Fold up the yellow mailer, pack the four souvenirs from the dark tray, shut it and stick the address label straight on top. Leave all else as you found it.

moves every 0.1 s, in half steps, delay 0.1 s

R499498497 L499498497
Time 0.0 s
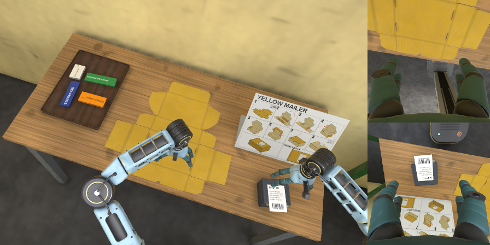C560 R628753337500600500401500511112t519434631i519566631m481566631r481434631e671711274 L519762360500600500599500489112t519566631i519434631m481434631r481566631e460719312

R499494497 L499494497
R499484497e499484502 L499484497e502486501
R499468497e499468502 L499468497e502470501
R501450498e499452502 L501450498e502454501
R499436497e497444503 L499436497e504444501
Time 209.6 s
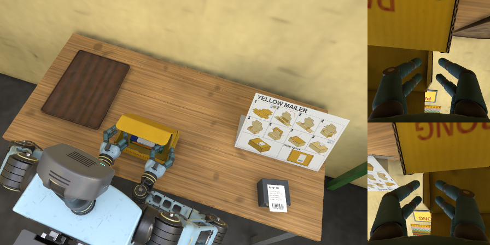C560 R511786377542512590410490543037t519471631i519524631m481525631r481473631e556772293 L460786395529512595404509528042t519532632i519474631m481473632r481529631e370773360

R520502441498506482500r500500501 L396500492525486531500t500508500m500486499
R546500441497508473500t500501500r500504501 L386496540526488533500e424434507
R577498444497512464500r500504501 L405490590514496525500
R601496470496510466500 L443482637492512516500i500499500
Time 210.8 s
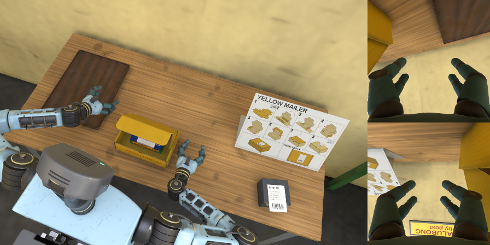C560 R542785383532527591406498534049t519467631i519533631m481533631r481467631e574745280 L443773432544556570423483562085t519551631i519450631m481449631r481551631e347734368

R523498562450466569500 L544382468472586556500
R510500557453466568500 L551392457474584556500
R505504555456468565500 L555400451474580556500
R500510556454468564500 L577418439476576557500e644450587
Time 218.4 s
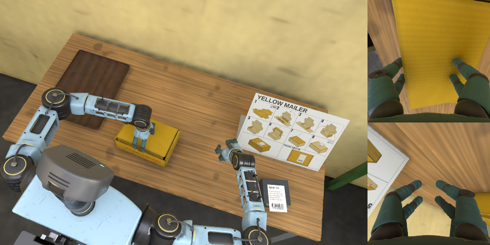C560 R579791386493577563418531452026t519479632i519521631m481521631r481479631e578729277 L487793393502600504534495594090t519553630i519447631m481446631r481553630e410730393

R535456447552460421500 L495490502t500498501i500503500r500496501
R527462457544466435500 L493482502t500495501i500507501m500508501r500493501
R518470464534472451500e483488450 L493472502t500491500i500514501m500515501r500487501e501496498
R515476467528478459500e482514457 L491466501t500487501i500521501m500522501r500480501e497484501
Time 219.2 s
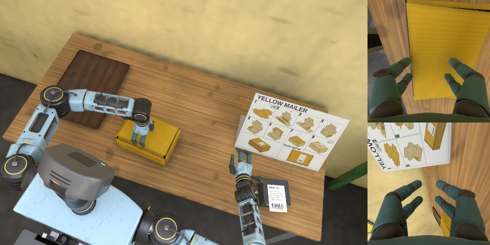C560 R590779372506539592478590463026t519479632i519521631m481521631r481479631e572724255 L485786394500600500534500594078t519548631i519454632m481454632r481546632e408727394

R548520347520486471500 L442450540
R548534336 L431458546i500499500
R547540332 L424464554
R547542332 L424470554
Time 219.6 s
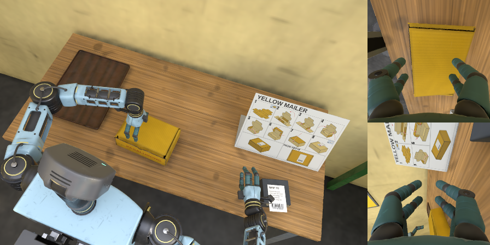C560 R598781351503526597499597474026t519479632i519521631m481521631r481479631e563725242 L477778400500600500534500594088t519552631i519448631m481448631r481552631e400723394

R547542334 L426474553
R545536350 L435476548
R537530375 L440480544
R526520416 L456486532
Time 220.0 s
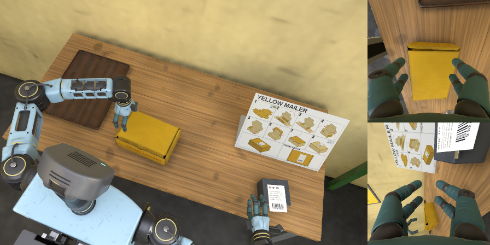C560 R605788324503525597499597475026t519479632i519521631m481521631r481479631e558724236 L465773408501600500534500594088t519552631i519448631m481448631r481552631e390722394

R513510454
hold
L496498500
hold
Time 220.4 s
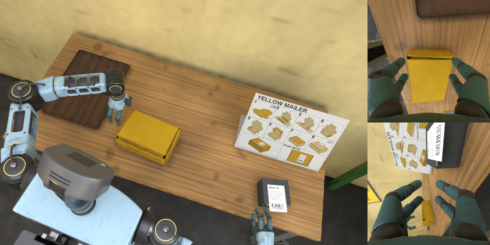C560 R609791314503526597499597474026t519479632i519521631m481521631r481479631e558724235 L460772412500600500534500594088t519552631i519448631m481448631r481552631e386721393

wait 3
L496500499
R497498501 L496500500
hold
hold
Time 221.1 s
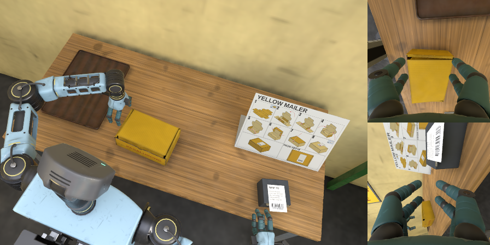C560 R609791314503526597499597474026t519479632i519521631m481521631r481479631e558724235 L460772413500600500534500594088t519552631i519448631m481448631r481552631e386721393

hold
hold
B499494500
B498481500
B497467500
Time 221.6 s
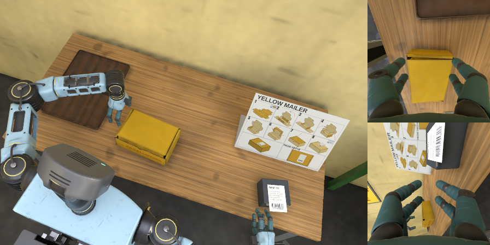C560 R610790314503526597499597474026t519479632i519521631m481521631r481479631e558724235 L460772412500600499534500594088t519552631i519448631m481448631r481552631e386721393

B496456500
B495452500
R503500497 B495455500
B496464500
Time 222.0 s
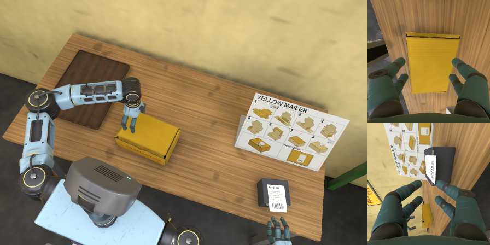C560 R627791305503526597499597474026t519479632i519521631m481521631r481479631e573724228 L478772404500600500534500594088t519552631i519448631m481448631r481552631e401721386

B498478500
hold
hold
hold
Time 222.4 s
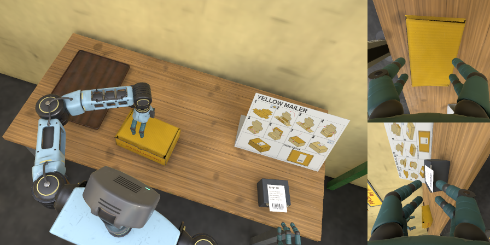C560 R634791302503526597499597474026t519479632i519521631m481521631r481479631e582723223 L485772400500600500534500594088t519552631i519448631m481448631r481552631e410721381

hold
hold
hold
hold
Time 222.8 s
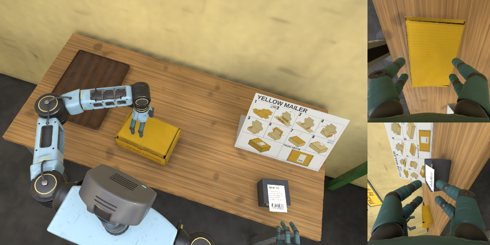C560 R634791302503526597499597474026t519479632i519521631m481521631r481479631e582724223 L485772401500600500534500594088t519552631i519448631m481448631r481552631e410721381

hold
hold
hold
hold
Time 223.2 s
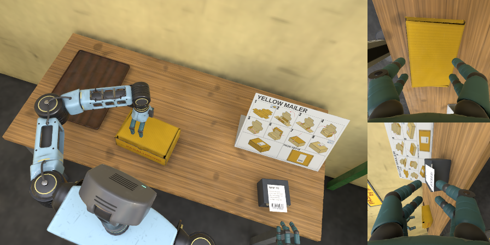C560 R633790302503526597499597474026t519479632i519521631m481521631r481479631e582724223 L484772401500600500534500594088t519552631i519448631m481448631r481552631e410721381

hold
hold
L502534494500504500500
L507566492500506500500
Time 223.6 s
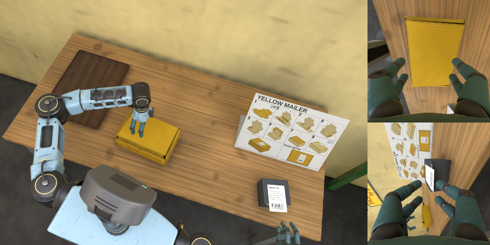C560 R634791302503526597499597474026t519479632i519521631m481521631r481479631e582724223 L484772401500600500534500594088t519552631i519448631m481448631r481552631e410721381

L511592489500506500500
L510592491
L505578493
L501560496
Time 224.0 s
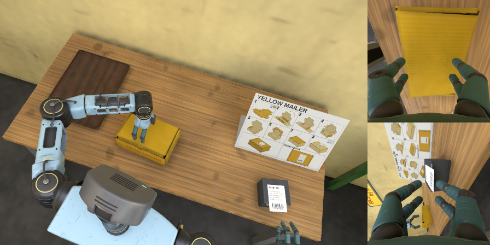C560 R634791302503526597499597474026t519479632i519521631m481521631r481479631e582724223 L486785399499600499536501593088t519552631i519448631m481448631r481552631e412727381

L499546497
L498536499
L498524499
L498514499i500501500
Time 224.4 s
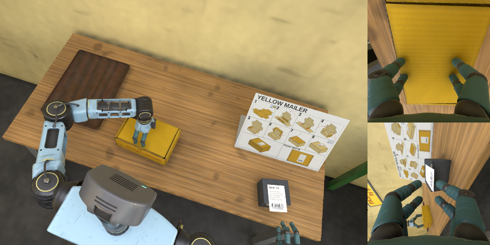C560 R634791302503526597499597474026t519479632i519521631m481521631r481479631e582724223 L487793399500600499536501593089t519552631i519447631m481447631r481552631e413730381

hold
L498506499500502500500
L498506499
hold
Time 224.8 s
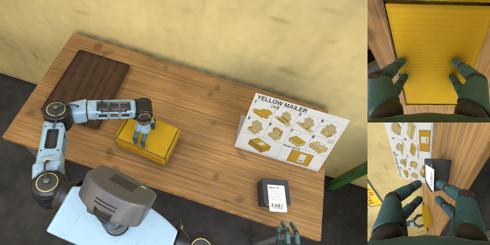C560 R634791302503526597499597474026t519479632i519521631m481521631r481479631e582724223 L487794399500600501537499593088t519552631i519448631m481448631r481552631e413731381

hold
L496476500r500501500
L490444503e497474503
L479416511e482458502
L464408522
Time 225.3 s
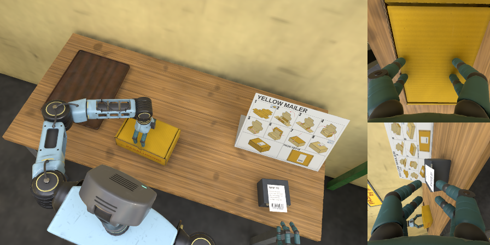C560 R634791302503526597499597474026t519479632i519521631m481521631r481479631e582724223 L486791399500600500537500593088t519552631i519448631m481448631r481552631e412730381

L439422541
L420440559
L404454570
L401462573
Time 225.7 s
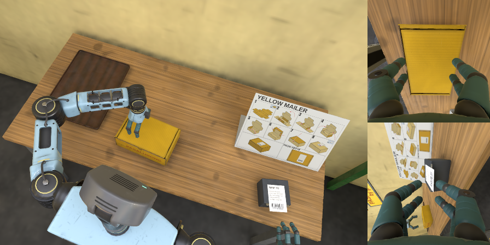C560 R634791302503526597499597474026t519479632i519521631m481521631r481479631e582724223 L479778405500600500537500593088t519552631i519448631m481448631r481552631e406724380

L408468566
L424474554
L450482536
hold
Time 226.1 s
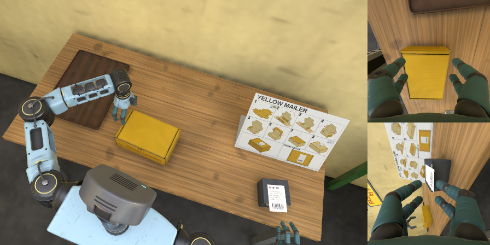C560 R634790302503526597499597474026t519479632i519521631m481521631r481479631e582724223 L464772416501600500537500593088t519552631i519448631m481448631r481552631e398722377

hold
hold
hold
R496518526 Lt500495500i500506500m500506500r500495500
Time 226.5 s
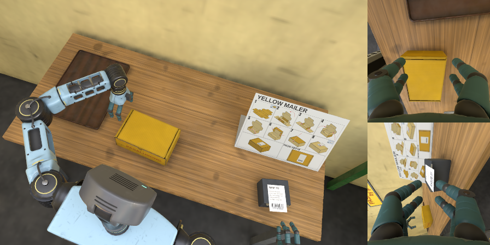C560 R634791302503526597499597474026t519479632i519521631m481521631r481479631e582724223 L461771418500600500537500593088t519552631i519448631m481448631r481552631e396722377

R493536551
R494546573 Lt500495500i500506500r500495500
R495540575 L498500499t500495500i500506500m500506500r500495500
R498526568 Lt500495500i500506500m500506500r500495500
